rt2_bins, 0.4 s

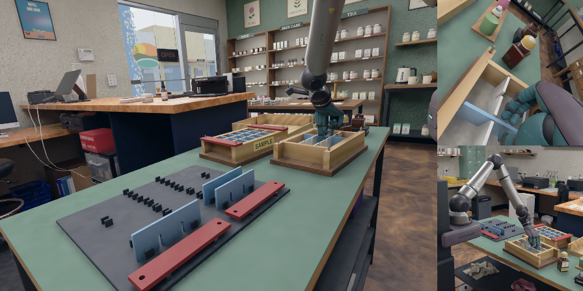R 425 -263 72, 1 -1 -100, -19 -98 0, 14, tips 15 32 124, 23 61 125, 6 62 125, -10 40 66, -22 39 59. Base. Camera 178 621 291, 62 -74 -26, -78 -63 -8

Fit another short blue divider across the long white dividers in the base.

0 138 167 164 128 128 165 217 128 128 128 128 128 128 128 128 128 128 128 128 128 128 128 128 128 128
